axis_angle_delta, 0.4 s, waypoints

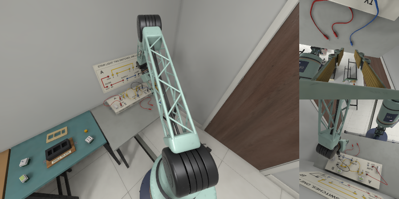R 631 -445 931, -60 -9 -79, 12 -99 3, 48. Base. Camera 43 157 1631, 55 -47 -69, -65 -76 0

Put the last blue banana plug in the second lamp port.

position: -2.6 -2.6 -3.1; rotation: 0.06 0.99 -0.08 9.7
base: 0.0 0.0 0.0
